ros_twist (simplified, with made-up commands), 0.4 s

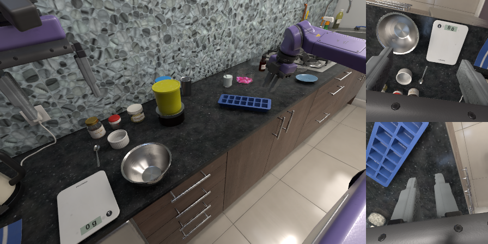R 498 -558 181, 26 5 -96, -95 19 -25, 25. L 488 133 413, 0 0 -100, 0 100 0, 94. Camera 142 97 542, 69 -40 -61, -57 -82 -11

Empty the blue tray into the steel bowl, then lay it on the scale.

right_twist: {linear: {x: 0.002, y: -0.110, z: -0.092}, angular: {x: -0.07, y: -0.13, z: 0.71}}
right_gripper: {position: 0.025}
left_twist: {linear: {x: 0.000, y: 0.000, z: 0.000}, angular: {x: 0.00, y: 0.00, z: 0.00}}
left_gripper: {position: 0.094}
